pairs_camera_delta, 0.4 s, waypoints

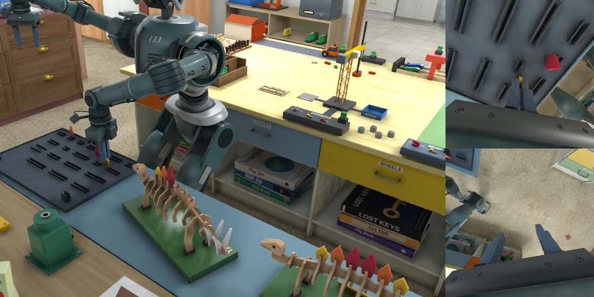R -774 -418 1669, -2 88 48, -100 -4 4, 61. L -388 27 1380, -3 87 49, 33 -45 83, 4. Base. Camera 745, 3 -87 -49

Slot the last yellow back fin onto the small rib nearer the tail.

R: position x=+0 y=+0 z=+0 | L: position x=+4 y=-27 z=-18 rotation rx=+0.0 ry=+0.5 rz=+0.2 grip=-4 | base forward=+0 left=+0 turn_left=+0.0
